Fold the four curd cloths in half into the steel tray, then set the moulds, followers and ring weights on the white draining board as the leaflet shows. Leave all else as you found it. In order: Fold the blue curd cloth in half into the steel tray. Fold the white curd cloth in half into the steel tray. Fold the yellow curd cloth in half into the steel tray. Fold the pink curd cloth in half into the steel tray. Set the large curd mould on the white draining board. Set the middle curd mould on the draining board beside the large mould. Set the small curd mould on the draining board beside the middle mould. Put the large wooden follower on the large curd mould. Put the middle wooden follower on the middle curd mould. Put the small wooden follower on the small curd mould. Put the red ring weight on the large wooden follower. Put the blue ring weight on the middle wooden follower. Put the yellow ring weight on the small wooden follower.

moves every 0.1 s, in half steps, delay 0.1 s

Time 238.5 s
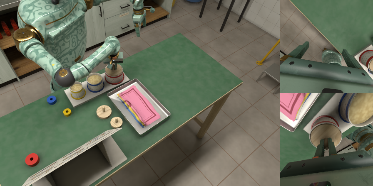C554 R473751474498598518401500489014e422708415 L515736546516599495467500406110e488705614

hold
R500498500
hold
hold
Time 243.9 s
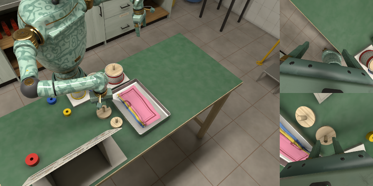C554 R463759408501600500404501472039e392702393 L515736546516599495467500406110e488705614

R501530504
R501530502500500500496
R501524502
R501518502
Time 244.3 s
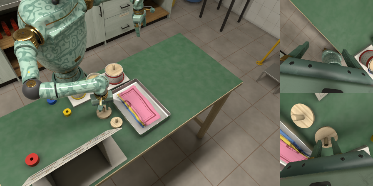C554 R463766408500600500404500471031e392705393 L515736546516599495467500406110e488705614

R500510500
hold
hold
hold
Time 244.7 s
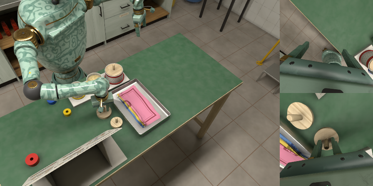C554 R464769408500600500404500472031e393706393 L515736546516599495467500406110e488705614

R499498502500500500482
hold
R500498500
hold
R500500500500500500493
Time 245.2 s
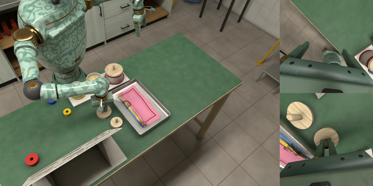C554 R464768409500600500404500472014e393706393 L515736546516599495467500406110e488705614

R498500501500500500493
R498500501500500500493
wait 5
R498490501
R498480501
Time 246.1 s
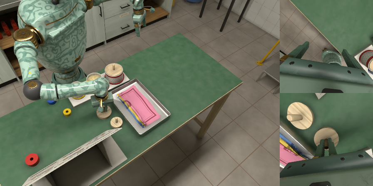C554 R464768409501600500404500472013e393706393 L515736546516599495467500406110e488705614

R501470502
R499466504
R497462505
R496456507
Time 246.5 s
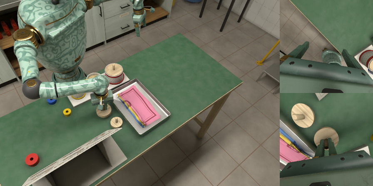C554 R463762409500600500404500472013e392703393 L515736546516599495467500406110e488705614

R494454516
R490450524
R488452530e500484500
R487454535
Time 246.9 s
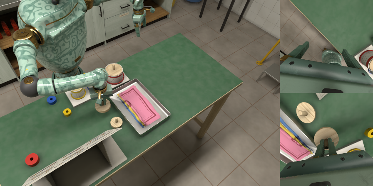C554 R462754412500600500404500472013e392699393 L515736546516599495467500406110e488705614

R485460542
R482462548
R480468555
R479474558
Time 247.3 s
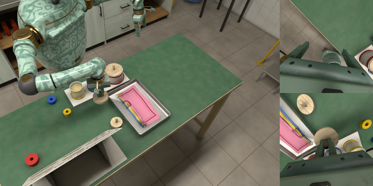C554 R459745422501600499404500471013e392695393 L515736546516599495467500406110e488705614

R477482560
R479490558
R479496558
R476500556
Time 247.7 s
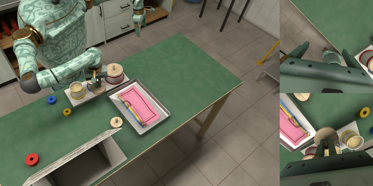C554 R455742432500600499404500472013e394694394 L515736546516599495467500406110e488705614

R478500554
R478500550
R482500547
R483502542
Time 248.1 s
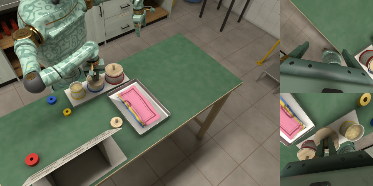C554 R450742445500600499404500471013e398696395 L515736546516599495467500406110e488705614

R485506535
R487510528
R490512524
R491512519
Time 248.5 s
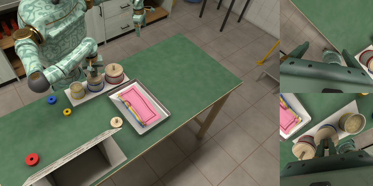C554 R447743451500600500404500472013e400697397 L515736546516599495467500406110e488705614

R495508512
hold
hold
hold
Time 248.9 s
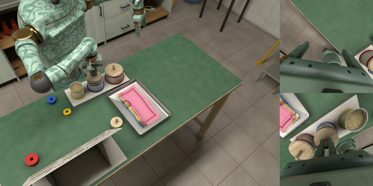C554 R446745454500600500404500471013e402698397 L515736546516599495467500406110e488705614

R498500501
R496504501
R496508501
R498508501
R500508500e498514499
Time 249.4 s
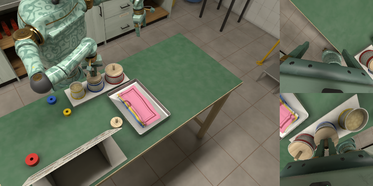C554 R446746454500600500404500472013e402699397 L515736546516599495467500406110e488705614

R500510500
R498510501
R498508501
R498506501
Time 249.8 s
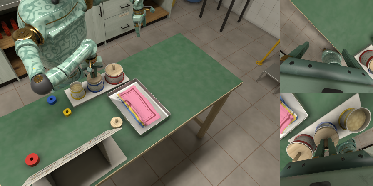C554 R446749454500600500404500471013e401701397 L515736546516599495467500406110e488705614

R498506501
R500506500
R500504500
R498504501
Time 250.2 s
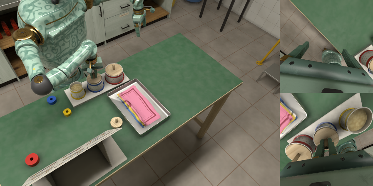C554 R446750454500600500404500472013e401702397 L515736546516599495467500406110e488705614

R498504501
hold
R500502500
R500504500
